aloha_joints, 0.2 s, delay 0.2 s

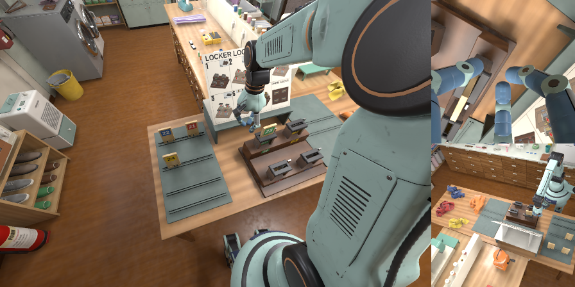R joints -3 14 103 0 60 -9, 432 23 242, -8 0 -100, 97 21 -8, 21, tips 0 -33 147, 10 6 146, -10 6 146. Torso joints 280. Base. Camera 43 201 715, 55 -8 -83, -14 -99 0
[-0.053, 0.241, 1.800, -0.006, 1.051, -0.160, 0.15, 0.000, -0.033, 0.147, 0.010, 0.006, 0.146, -0.010, 0.006, 0.146, 0.280, 0.000, 0.000, 0.000]

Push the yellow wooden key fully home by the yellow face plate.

[-0.261, 0.292, 1.809, -0.026, 0.977, 0.065, 0.15, 0.000, -0.033, 0.146, 0.011, 0.005, 0.146, -0.010, 0.006, 0.146, 0.280, 0.000, 0.000, 0.000]
